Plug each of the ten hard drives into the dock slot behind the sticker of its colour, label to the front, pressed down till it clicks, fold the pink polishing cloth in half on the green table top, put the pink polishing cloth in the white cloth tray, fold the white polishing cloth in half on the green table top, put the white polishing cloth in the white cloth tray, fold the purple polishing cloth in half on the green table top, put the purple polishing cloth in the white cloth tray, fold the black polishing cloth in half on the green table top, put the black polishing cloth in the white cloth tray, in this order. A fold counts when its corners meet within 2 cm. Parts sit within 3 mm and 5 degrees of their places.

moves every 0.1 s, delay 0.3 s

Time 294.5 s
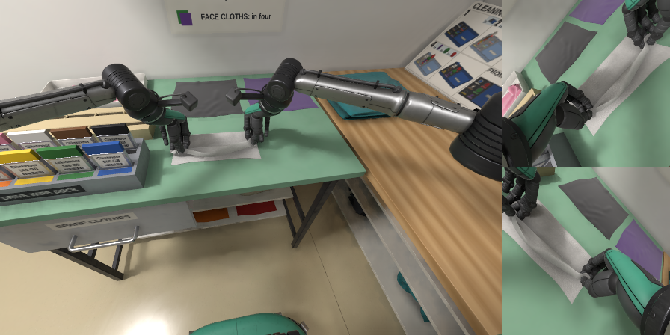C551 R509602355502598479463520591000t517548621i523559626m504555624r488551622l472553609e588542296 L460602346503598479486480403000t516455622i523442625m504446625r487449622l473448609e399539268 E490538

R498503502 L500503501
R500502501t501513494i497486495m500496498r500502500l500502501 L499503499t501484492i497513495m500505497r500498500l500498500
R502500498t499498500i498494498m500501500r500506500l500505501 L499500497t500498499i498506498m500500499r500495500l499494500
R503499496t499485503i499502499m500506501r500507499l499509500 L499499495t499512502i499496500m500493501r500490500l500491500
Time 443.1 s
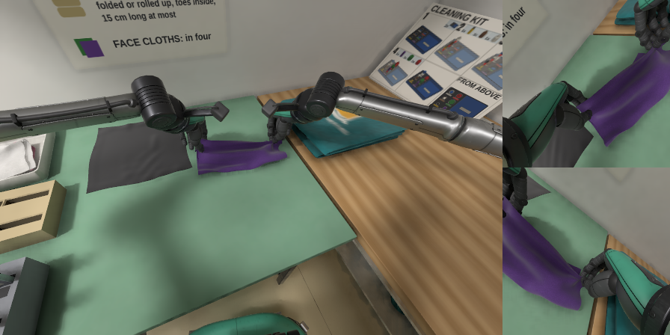C551 R524601354495600499466499594000t516547621i521558625m504555623r488553622l473554609e606547283 L474599344505600496493496400000t516455622i520440625m503442625r487448622l473446609e401538270 E490538

R499501502t500498500i500495498m500502501r500505500l500505500
R499499505t499483503i500506500m500509502r500510500l500508500
R498498505t499487504i499502500m500505502r500506500l500506500
R498498504t499484503i500508501m500508501r500508500l500508500
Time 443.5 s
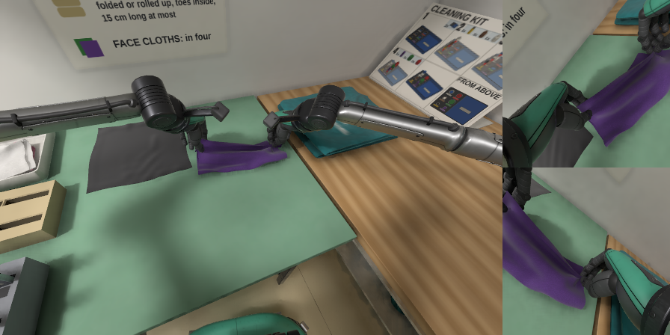C551 R524603354494600503466495594000t516545621i521558625m504556624r488556622l473558609e607548282 L474599344505600496493496400000t516455622i520440625m503442625r487448622l473446609e401538270 E490538

R499498504t500489501i500508500m500508500r500509500l500509500
Rl500508500
R499498501
R499497500t500499500
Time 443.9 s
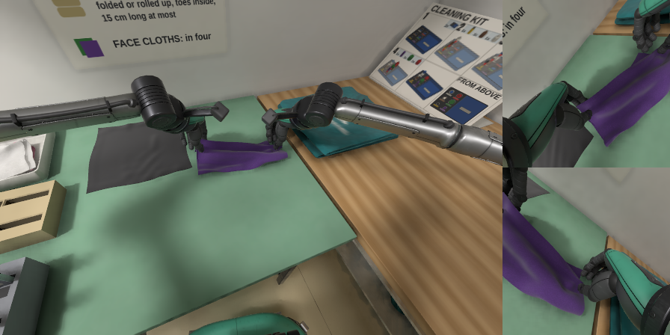C551 R524603356494600503466495594022t515528625i521565626m504565625r487566622l473567609e606548283 L474599344505600496493496400000t516455622i520440625m503442625r487448622l473446609e401538270 E490538

hold
R500498499
hold
hold
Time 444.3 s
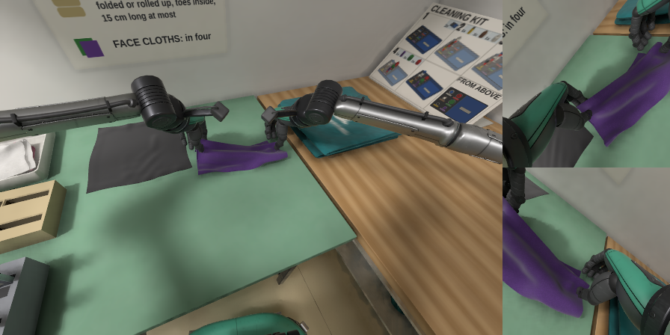C551 R524602357494600503466495594029t515524625i521569625m504569625r487570622l472571609e605547284 L474599344505600496493496400000t516455622i520440625m503442625r487448622l473446609e401537270 E490538

R500499500
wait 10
R497499498498500499500
R495498496495500499500
R491497494494500498500
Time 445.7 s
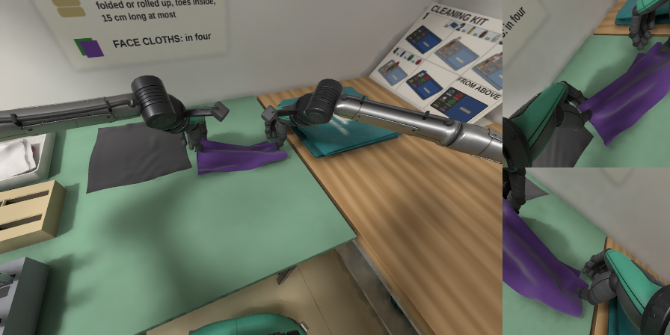C551 R523601356494600503466495594029t515524625i521569625m504569625r487570622l472571609e605547284 L474599344505600496493496400000t516455622i520440625m503442625r487448622l473446609e401538270 E490538

R489498493494500498500
R489500494494500498500
R493502496495500498500
R496503498497500498500
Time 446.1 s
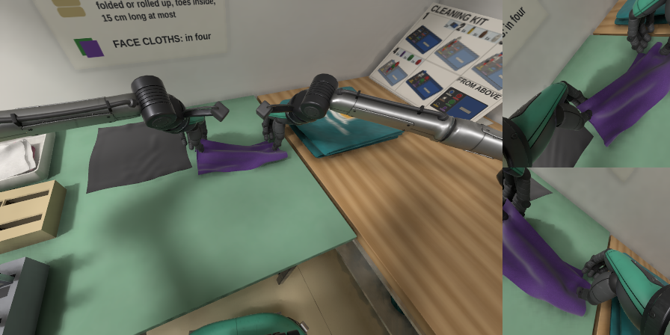C551 R520601354496600495466503594029t515524625i521569625m504569625r487570622l472571609e602547286 L474599344505600496493496400000t516455622i520440625m503442625r487448622l473446609e401537270 E490538

R499505499
R500506499e500498501
R501506499
hold
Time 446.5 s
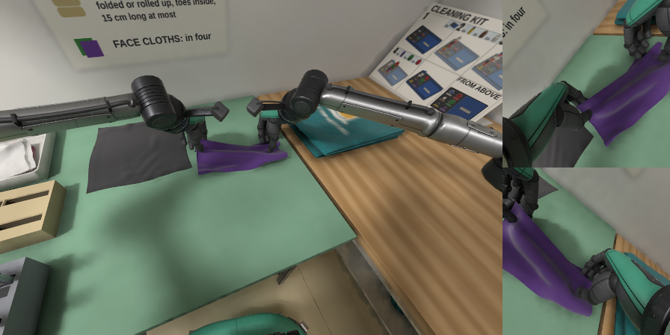C551 R518602353498600490467509594029t515524625i521569625m504569625r487570622l472571609e600547288 L474599344505600496493496400000t516455622i520440625m503442625r487448622l473446609e401537270 E490538

hold
hold
hold
R502501500
R504501501
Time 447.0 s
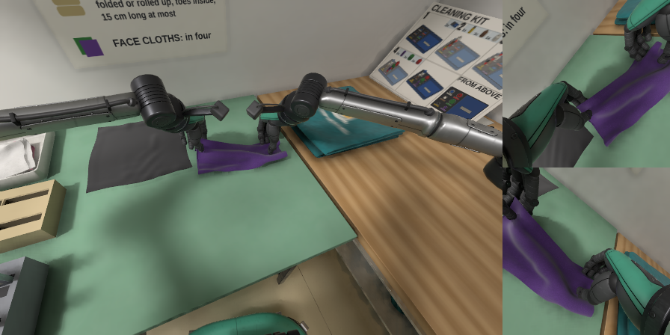C551 R519603353498600491466508594029t515524625i521569625m504569625r487570622l472571609e600546288 L474598344505600496493496400000t516455622i520440625m503442625r487448622l473446609e401537270 E490538

R507501503m500500501
R511501504
R513501505
R513501505499500500500
R509501504m499502501
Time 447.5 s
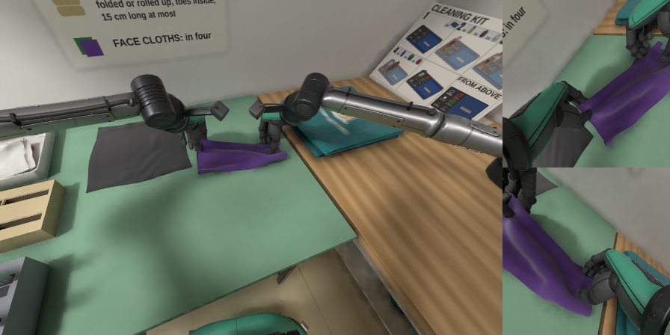C551 R521603354498600491466508594029t515525625i521569625m504568625r487570622l472571609e601546288 L474598344505600496493496400000t516455622i520440625m503442625r487448622l473446609e401537270 E490538

R507501503
Rm499503501
hold
hold
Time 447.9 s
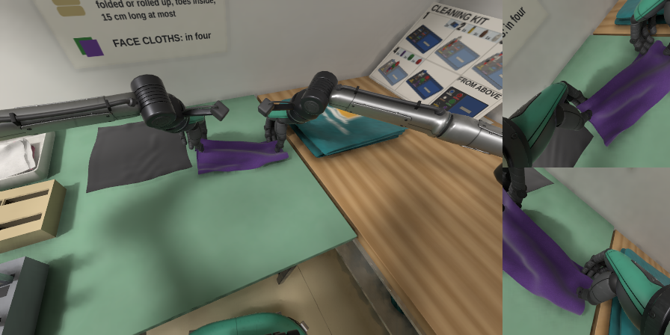C551 R524603355498599490466509594029t515524625i521569625m504567625r487570622l472571609e603546286 L474598344505600496493496400000t516455622i520440625m503442625r487448622l473446609e401537270 E490538

Rm499504501
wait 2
Rm500504501
R502501500t500498500i500503500m500507501r500502500l500503500
R502501499501500500500m500508501
R501501498l500502500
R501501499i500502501m500506502
R501501500501500501500
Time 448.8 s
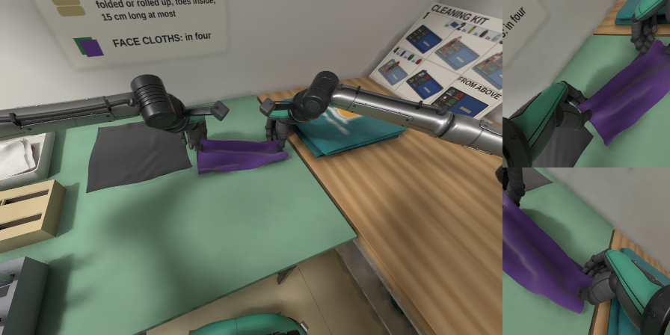C551 R525603355498599490466509594031t515524625i521570625m504570625r487571622l472573609e603546286 L474598344505600496493496400000t516455622i520440625m503442625r487448622l473446609e401537270 E490538

R501502500504500502500
R501503499505500502500
hold
Rt500501500i500498500m500500501r500499500l500498500
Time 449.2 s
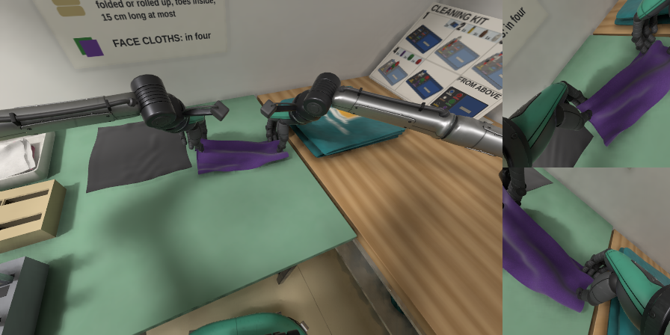C551 R525603354497600494466505594034t515523625i521572626m504572625r487572622l472574609e604546285 L474598344505600496493496400000t516455622i520440625m503442625r487448622l473446609e401537270 E490538

R500502500i500497500m500499501
R501502499t500503500i500496499m500496500r500497500l500497500
R501502497t500507499i500495499m500498500r500494500l500494500
R501502497t501514497i500492498m500496499r500494500l500494500
R501502497t502520494i500489497m500493498
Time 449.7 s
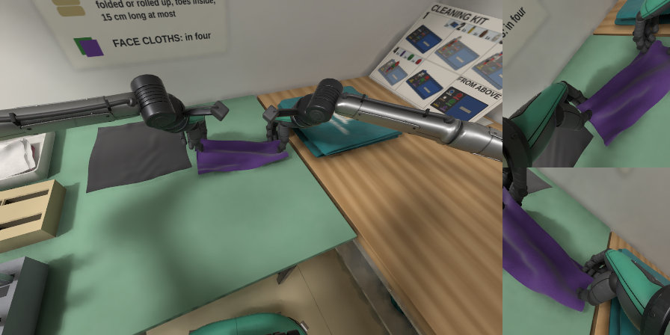C551 R525603354496600497466502594032t515524625i521570626m504571626r487570622l472572609e605547284 L474598344505600496493496400000t516455622i520440625m503442625r487448622l473446609e401537270 E490538

R501502497498501499500t502521493i499488497m500491498r500497500l500497500
R501501497m500493498r500497500
R501500497499500500500t501510496i500493498m500494498r500497500l500497500
R501500497t501508497i500493498m500496499r500497500l500497500
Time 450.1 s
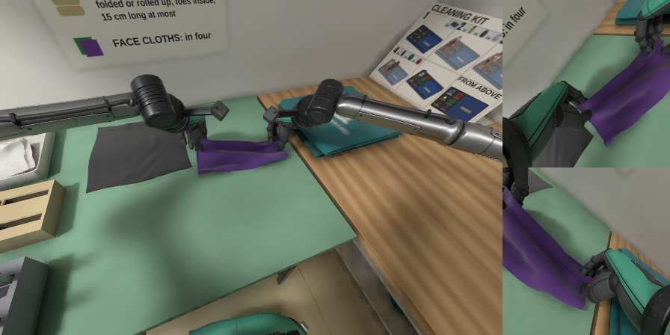C551 R525604353496600496466502594008t516541620i521560623m504567624r487564622l472566609e606547284 L474598344505600496493496400000t516455622i520440625m503442625r487448622l473446609e401537270 E490538

Rt501505498i500494498m500497500r500497500l500497500
Rt500503500i500495499m500498501
Rt500500501r500498500l500498500
Rt500498502i500497500r500498500l500498500
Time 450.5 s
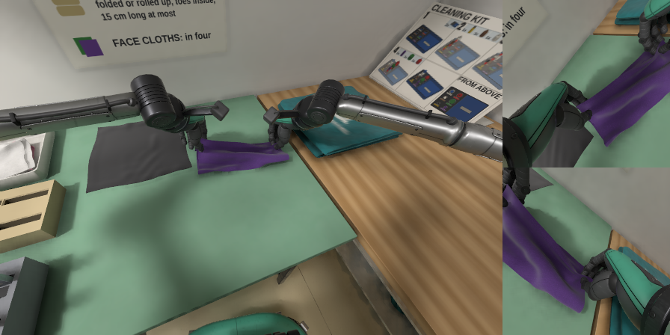C551 R526604352496600495466503594000t516545619i521559624m504562623r487560622l472562609e606547283 L474598344505600496493496400000t516455622i520440625m503442625r487448622l473446609e401537270 E490538

Rt499496502m500499500r500498500l500497500
Rt499496501i500499500r500498500
Rt499496501r500498500
Rt500496502i500501501m500500501
hold
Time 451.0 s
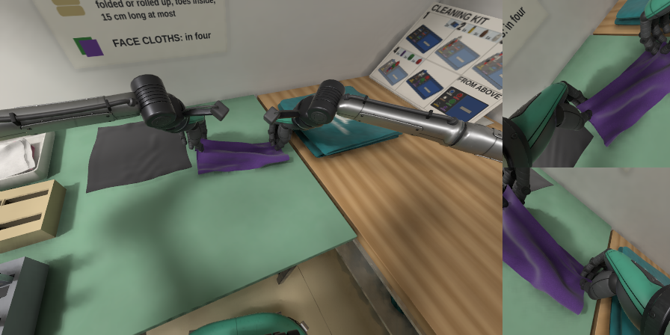C551 R526604352496600495466503594003t516541622i521557624m504561624r487557622l472558609e606547283 L474598344505600496493496400000t516455622i520440625m503442625r487448622l473446609e401537270 E490538

Rt500497501
Rr500499500l500498500
R501501499499500500500
R501499498t500497500i500502500m500501500r500502500l500501500
R501497497498500501500t500496501i500503500r500505500l500506500
R500496498499500502500t500489501i500509500m500506500r500510499l500513500
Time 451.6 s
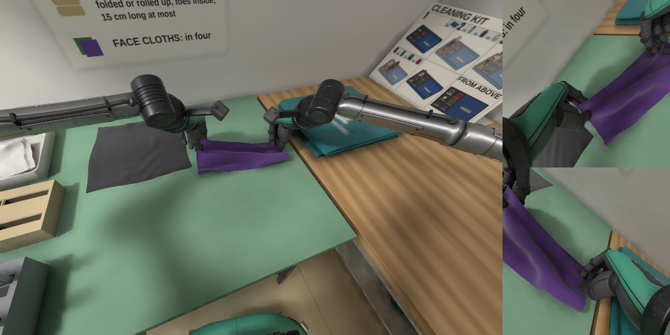C551 R526604352496600495466503594007t515537623i521558625m504561625r487555622l472557609e606547283 L474598344505600496493496400000t516455622i520440625m503442625r487448622l473446609e401537270 E490538

R499496500500500503500t500495500i500504500m500502500r500507500l500507500
R498498501501500502500t500492500i500507500m500506500r500509500l501508500
R498499501t500494500i500506500m500506500r500508500l501507500
R498500501
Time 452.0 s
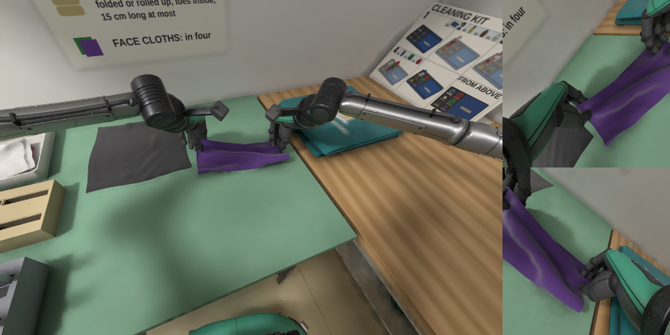C551 R526602352494600494466504594021t515529624i521565625m504565625r487564621l472567609e607546282 L474598344505600496493496400000t516455622i520440625m503442625r487448622l473446609e401537270 E490538

hold
hold
hold
hold
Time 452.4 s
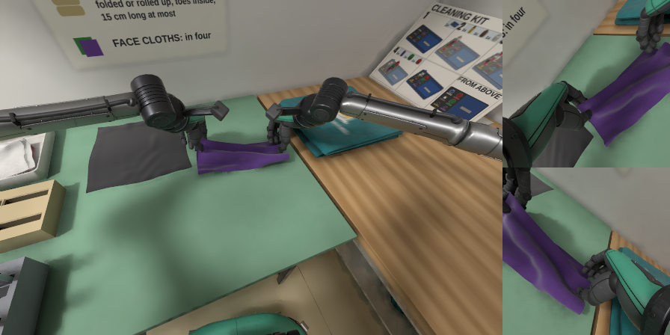C551 R525602352493600494466503594033t515523624i521571625m504571625r487571621l473574609e607546283 L474598344505600496493496400000t516455622i520440625m503442625r487448622l473446609e401537270 E490538

R500501500501500501500
R500503501
R500504501
R500504501
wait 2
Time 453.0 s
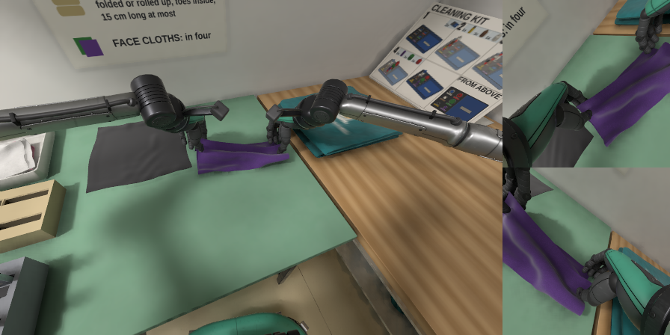C551 R525603352492600495466502594033t515523624i521571625m504571625r487571621l473574609e607547283 L474598344505600496493496400000t516455622i520440625m503442625r487448622l473446609e401537270 E490538

Rm500501501
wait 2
R501503497501500500500t500502500r500496500l500496500
R502503495t500508499i500497500m500499500r500494500l500494500
R502503495501500500500t501515497i500493499m500497499
Rt501517495i500491498m500494498
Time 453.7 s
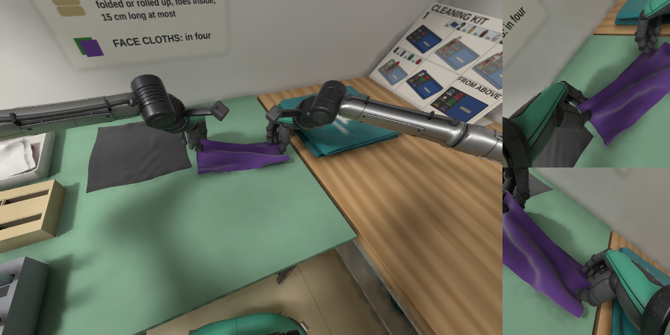C551 R525603353492600495466502594033t515522624i521571625m504570625r487571621l473574609e607547282 L474598344505600496493496400000t516455622i520440625m503442625r487448622l473446609e401537270 E490538

Rt501512497m500494499r500498500l500498500
Rt500503500i500498500r500498500l500497500
Rt499486504i500506502m500500501r500504500l500503500
Rm500501502
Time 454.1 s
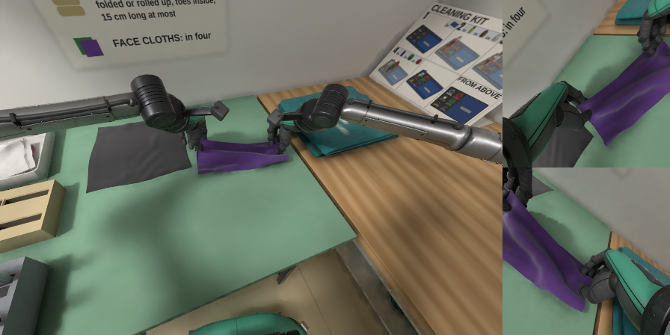C551 R525604351492600497466500594013t516538621i521563624m504569624r487566621l473568609e608547281 L474599344505600496493496400000t516455622i520440625m503442625r487448622l473446609e401537270 E490538

Rt499489502i500505501l500504500
Rt499492501r500501500
Rt499493501
hold
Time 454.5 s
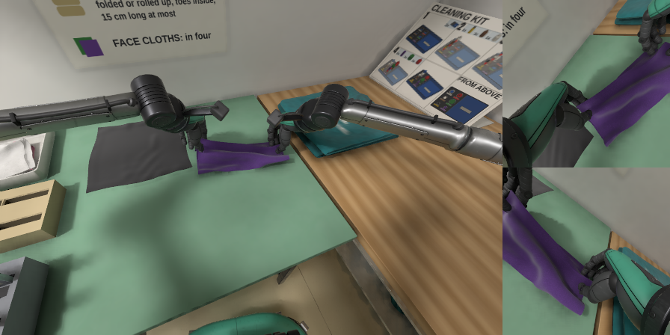C551 R525604352492600497466500594024t515529624i521568625m504568625r487569621l473570609e608547282 L474598344505600496493496400000t516455622i520440625m503442625r487448622l473446609e401537270 E490538

Rt500495501
hold
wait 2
R500500501496500499500t500495501i500501500m500502500r500501500l500502500
R499496502494500498500t500493501i500503500m500504500r500503500l500503500
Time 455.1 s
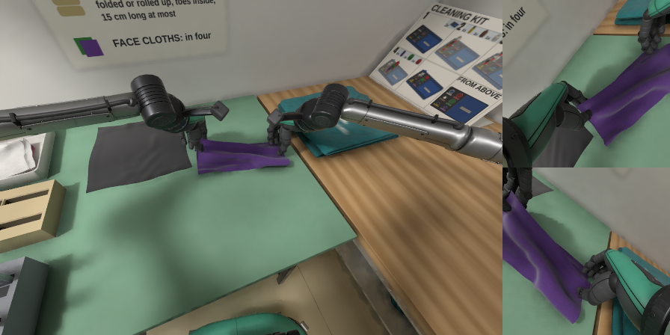C551 R525603352492600497466500594028t515525624i521568625m504568626r487569621l473571609e608547282 L474598344505600496493496400000t516455622i520440625m503442625r487448622l473446609e401537270 E490538

R499495499t500489500i500508500m500511500r500508500l500508500
R501496496t500500499i500502500m500504500r500502500l500502500
R503497494t500498499i500505500m500505500r500505500l500505500
R503498494501500501500t500497500i500506500m500504500r500506500l500506500
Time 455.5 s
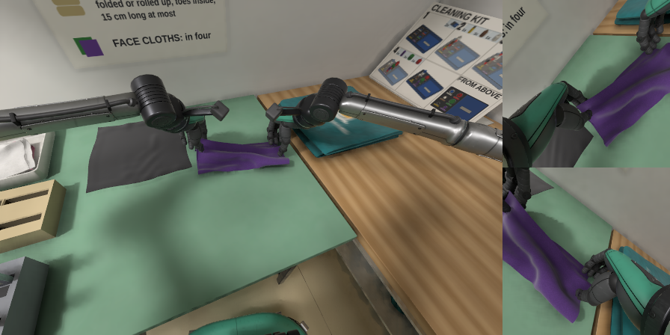C551 R525602351494599492466506594040t515518625i521572625m504573626r487573621l472575609e606546283 L474599344505600496493496400000t516455622i520440625m503442625r487448622l473446609e401537270 E490538

hold
R500500498501500500500
R500502500503500501500
R501504499505500502500
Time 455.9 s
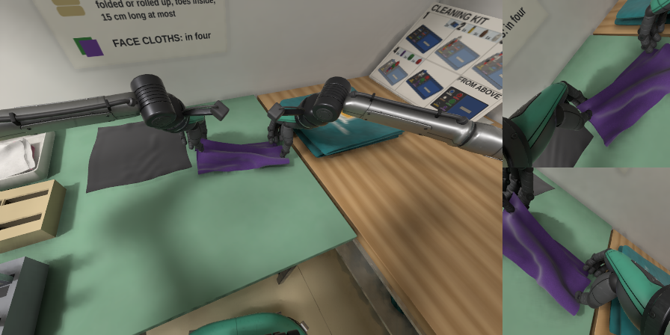C551 R526602350493599493466504594050t515514625i521579625m504579626r487580622l472582609e608546281 L474598344505600496493496400000t516455622i520441625m503442625r487448622l473446609e401537270 E490538

R501505498504500502500
R500504498503500501500
hold
R500503500501500500500
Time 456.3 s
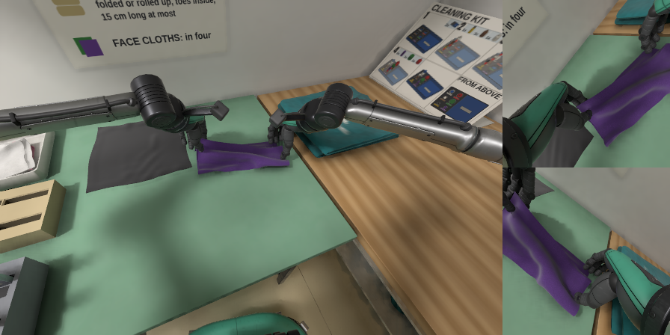C551 R526603350491600498466498594051t515514625i521580625m504580626r487580621l472582609e609547280 L474598344505600496493496400000t516455622i520441625m503442625r487448622l473446609e401537270 E490538

R500502500
hold
hold
R499502502t501500499
R498502504t501502500i500499500m500499500r500497500l500498500
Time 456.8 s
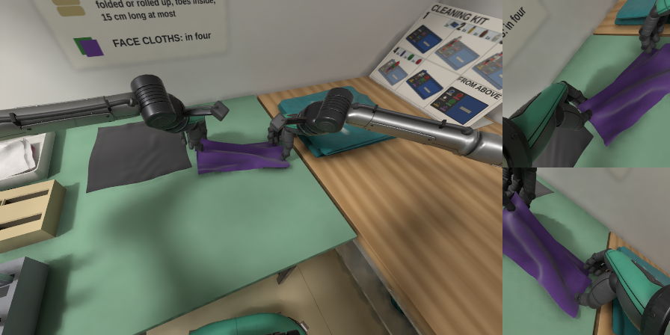C551 R526603350491600500466497594052t515513625i521580625m504580626r487581621l472582609e610547279 L474598344505600496493496400000t516455622i520441625m503442625r487448622l473446609e401537270 E490538

R498503503503500501500t501503500r500499500l500499500
R499504501505500502500t501505500i500498500r500496500l500496500e502499498
Rt501510499i500496499m500498499r500495500l500495500 Le501496501
Rt501514499i500495499m500497499r500496500
Rt501504500i500499500m500499500r500499500l500499500
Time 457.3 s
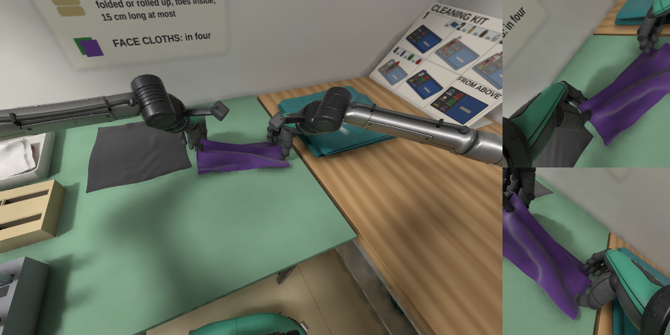C551 R525603351490599502466495594053t514511624i521579625m504579626r487579622l472581609e610547280 L474598344505600496493496400000t516455622i520441625m503442625r487448622l473446609e401537270 E490538

Rt500499501i500503501m500501501r500504500l500504500
hold
Rm500501500
hold
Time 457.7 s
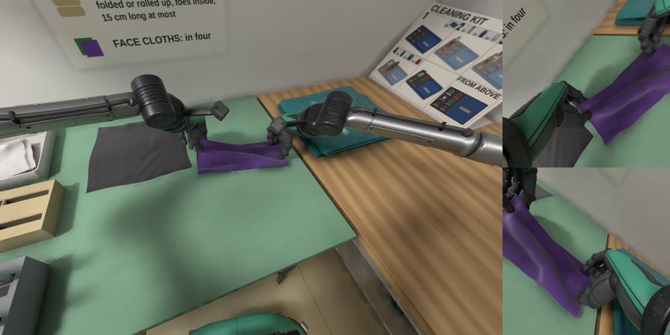C551 R525603351489599503466493594047t515515624i521577625m504578625r487576622l472578609e610547280 L474598344505600496493496400000t516455622i520441625m503442625r487448622l473446609e401536270 E490538

R499504502499500499500
R499502504498500499500
R498502505t501501500
R499502506
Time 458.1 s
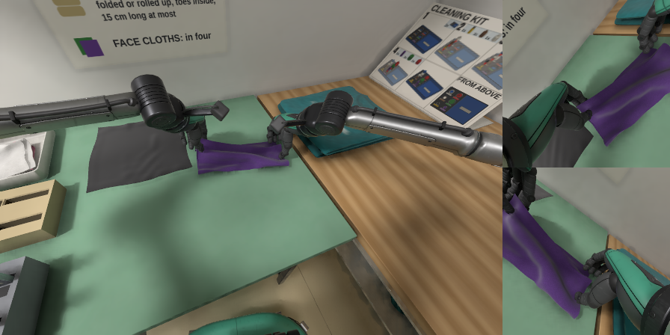C551 R525603351490599502466495594050t514514625i521578626m504579625r487579622l472580609e610547280 L474598344505600496493496400000t516455622i520441625m503442625r487448622l473446609e401536270 E490538

R498502505
R498501505t500505500
R498499504499500499500t500505499
R499497502497500499500t500506499
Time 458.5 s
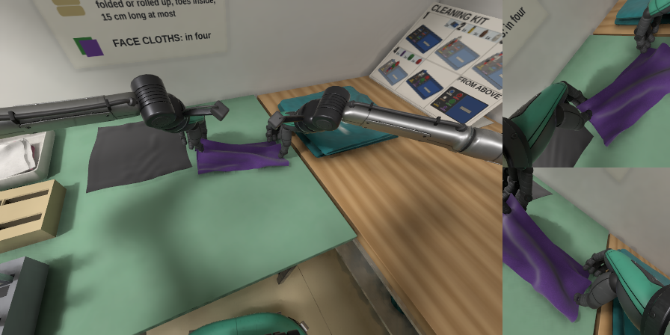C551 R525603353490600501466496594052t515512625i521578626m504579625r487579622l472580609e608547281 L474598344505600496493496400000t516455622i520441625m503442625r487448622l473446609e401536270 E490538

R501497499
R502497496499501499500t499500500
R503499493499501499500t500498501
R502500494499500500500
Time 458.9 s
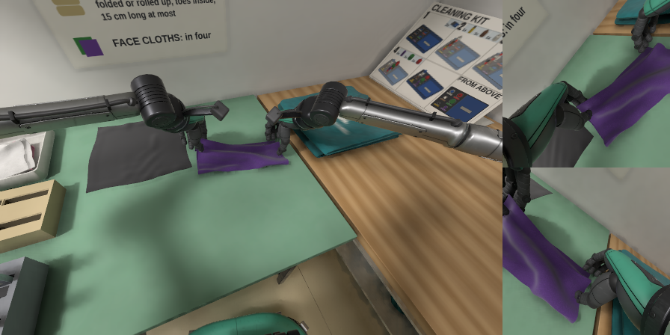C551 R525602353491600498466499594046t515517624i521578626m504579625r487579622l472580609e607546282 L474598344505600496493496400000t516455622i520441625m503442625r487448622l473446609e401536270 E490538

R502504496498500500500t500499500
R501506499498500499500
R500505500
hold
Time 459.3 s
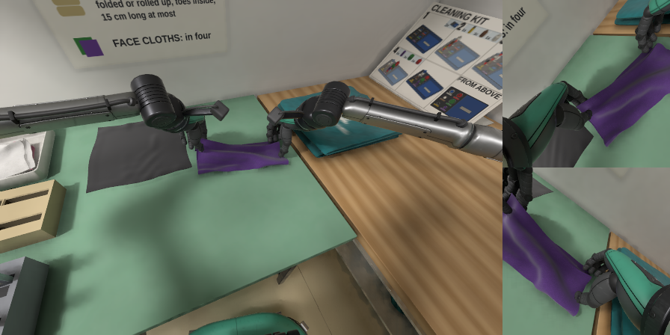C551 R525603351492600497466500594048t515515625i521578626m504579625r487579622l472580609e608546281 L474598344505600496493496400000t516455622i520441625m503442625r487448622l473446609e401536270 E490538

hold
Rt500502500i500498500r500496500l500496500
Rt500507499i500496499m500499500r500494500l500494500
Rt500511499i500494499m500497500
Rr500497500l500497500
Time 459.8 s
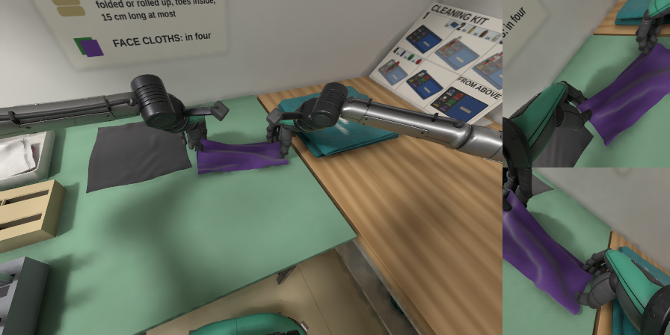C551 R525603351493600496466501594048t515515624i521578626m504578625r487579622l472580609e608546282 L474598344505600496493496400000t516455622i520441625m503442625r487448622l473446609e401536270 E490538

Rt500505500m500497500r500497500l500498500
Rt500501500m500496500r500497500l500497500
Rt500499500i500499500r500497500l500497500
Rt500498500
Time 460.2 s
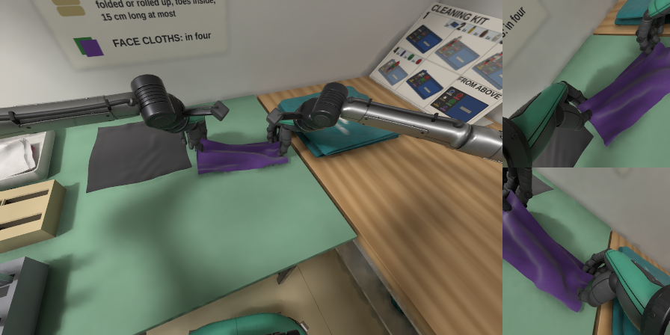C551 R525603351493600496466501594035t515525623i521572625m504577625r487572622l472574609e608546282 L474598344505600496493496400000t516455622i520441625m503442625r487448622l473446609e401536270 E490538

Rt500497500
Ri500501500r500499500l500499500
R501502499500500500500t500498501
R501503499501500501500t500498501i500501501
R501503499501500501500
hold
